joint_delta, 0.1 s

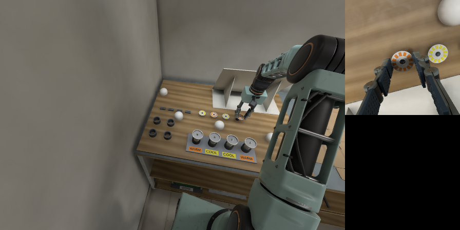R joints 7 49 4 81 -4 50 -10, 616 -39 73, 1 1 -100, -15 99 0, 41. Torso joints 381. Base. Camera -7 161 693, 61 22 -77, 34 -94 0

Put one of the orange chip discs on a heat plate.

R517427502592503485488495 B500500500
